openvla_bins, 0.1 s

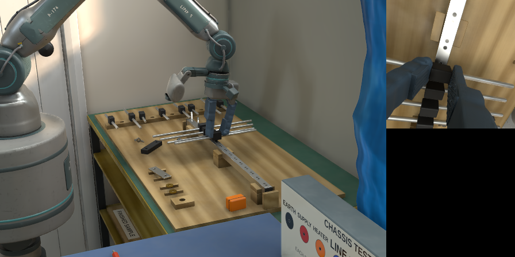R 52 11 1814, -9 96 28, -94 1 -34, 26. Base. Camera 707, -5 -94 -33

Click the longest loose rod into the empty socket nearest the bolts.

129 132 130 128 128 128 40 128 128 128
